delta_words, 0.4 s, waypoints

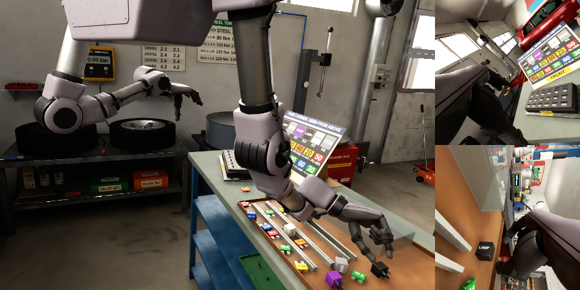R 437 447 589, 24 61 -75, 97 -19 16, 20, tips 15 22 124, 23 70 125, 5 44 74, -11 40 66, -27 37 59. L -103 198 1091, 25 88 41, -66 46 -59, 96, tips 15 12 123, 26 -105 124, 5 -106 125, -16 -106 122, -40 -102 103. Base. Camera 508, 2 29 96, 100 -5 0

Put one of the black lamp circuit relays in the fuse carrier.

R left 1 down 13 away 1 ccw 1 open 1t500499500i500501500m500500500r500500501l500500500 B500500500
